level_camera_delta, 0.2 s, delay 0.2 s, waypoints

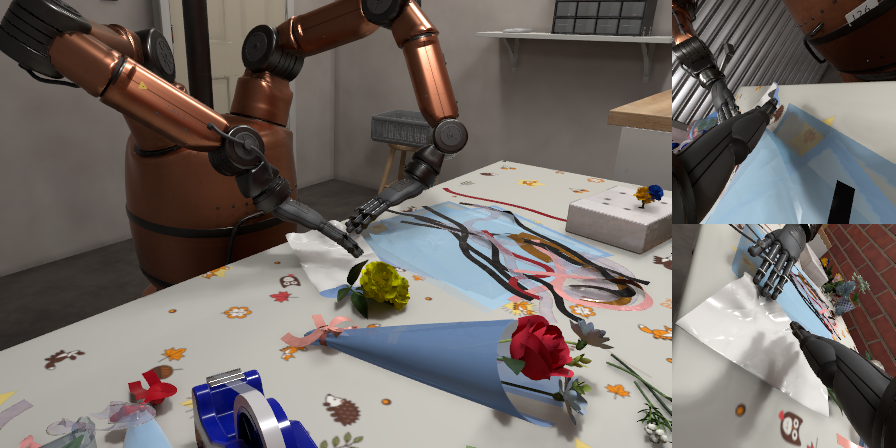R -46 386 861, 0 100 0, 100 0 5, 25, tips 47 87 62, 23 121 81, 4 128 86, -15 122 82. L 100 398 1017, -10 99 -6, 86 12 49, 25, tips 46 -87 62, 22 -120 81, 4 -129 85, -15 -121 82. Camera 1148, 0 35 94, 100 -1 0

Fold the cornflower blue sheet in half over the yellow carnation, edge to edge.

R469516533499495500499t500499500i500500500m500499500r500501500 L500500500500500500499t500500500i500500499m500501500r500501501
